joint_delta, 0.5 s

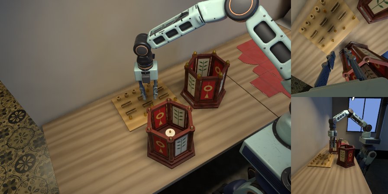R joints -5 53 42 81 -38 60 -95, 527 296 209, -1 0 -100, -51 -86 1, 36. Torso joints 431. Base. Camera -110 579 984, 61 -25 -75, -48 -87 -10

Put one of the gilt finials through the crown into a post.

R447643448378459454481500
